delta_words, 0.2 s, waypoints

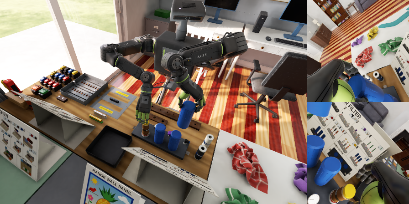R -5 687 540, -1 100 0, -13 0 -99, 58, tips 15 11 124, 21 83 125, 4 84 125, -12 84 122, -27 86 109. L 179 490 443, -1 100 0, -97 -1 24, 51, tips 15 -14 124, 21 -79 125, 4 -81 125, -13 -73 121, -27 -76 109. Base. Camera 891, 4 72 69, 100 -5 0

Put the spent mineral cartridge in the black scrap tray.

R down 40 tipaway 0 close 1t500500500i500501501r500500500 L near 1 tipaway 0 close 15t501462488i499522496m501514497r501504499l500500500 B500501500
